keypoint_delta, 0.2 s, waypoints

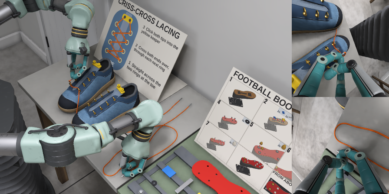R -65 986 661, -32 91 -27, 70 42 58, 7, tips 0 24 111, 5 1 143, -5 1 143. L -273 883 1026, -18 86 -47, -58 -48 -65, 9, tips 0 -28 102, 4 -1 145, -5 -1 145. Base. Camera 1000, 0 70 72, 100 0 0

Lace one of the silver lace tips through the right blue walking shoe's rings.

R499493499496498497503502503t500500500i485500491m514498491 L500500500494495493507505507t500500500i483502490m518503489 B500500500
